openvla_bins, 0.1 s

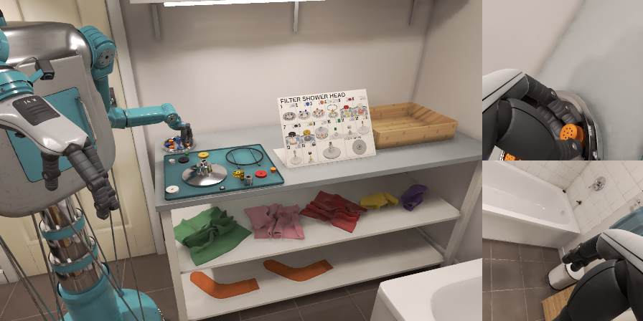R -223 45 433, 3 88 47, 88 20 -43, 96, tips 15 -12 123, 21 106 124, 4 106 125. L -262 -79 1535, 3 88 48, -25 47 -84, 14, tips 15 -32 124, 23 -61 125, 5 -60 124. Base. Camera 1465, -3 -88 -47

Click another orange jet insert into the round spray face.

128 128 128 128 128 128 255 128 128 128 128 128 128 128 128 128 129 124 127 128 128 128 0 127 130 129 128 127 129 128 127 129 128 128 128
